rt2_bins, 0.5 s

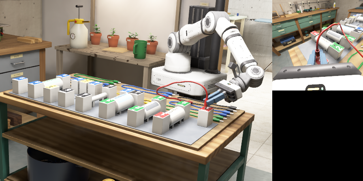R 582 520 974, 82 -40 -40, -43 -90 1, 13. Base. Camera 1876 1262 1424, -73 -63 -28, -66 75 6

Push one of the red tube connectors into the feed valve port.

0 128 127 106 132 136 128 255 128 128 128
